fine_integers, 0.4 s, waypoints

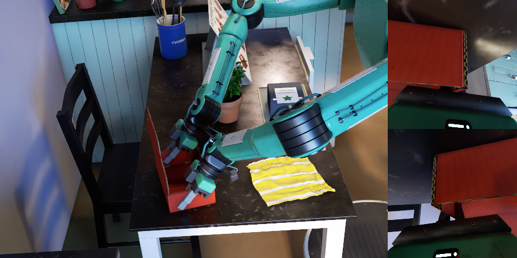R 751 64 36, 66 12 -75, -23 97 -5, 11. L 697 268 25, 63 18 -75, -22 97 5, 10. Base. Camera 558 1400 1043, 6 -83 -56, -100 -2 -8
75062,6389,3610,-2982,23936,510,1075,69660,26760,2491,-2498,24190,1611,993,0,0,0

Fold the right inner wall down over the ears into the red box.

75356,6296,815,-2805,23940,167,585,69618,26806,1839,-2334,24076,1798,9,-1,31,9
